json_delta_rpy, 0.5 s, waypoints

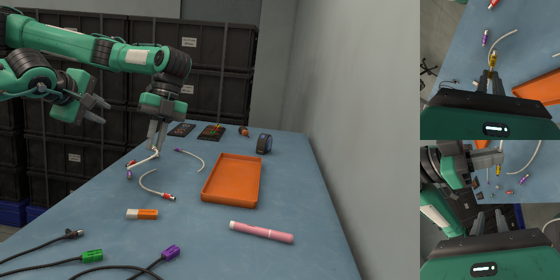R 611 -67 171, 22 85 -48, -13 -47 -88, 26. L 738 -50 99, -9 -31 -95, 84 49 -24, 11. Camera 996 -799 349, -15 95 -27, 98 18 8

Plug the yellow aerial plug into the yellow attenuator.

{"right": {"position": {"x": 0.1, "y": -0.2, "z": -0.1}, "rotation": {"roll": -0.4, "pitch": 0.2, "yaw": 0.0}}, "left": {"position": {"x": 9.3, "y": -8.5, "z": -41.4}, "rotation": {"roll": 17.5, "pitch": -5.3, "yaw": -18.4}, "grip": 0.00}}
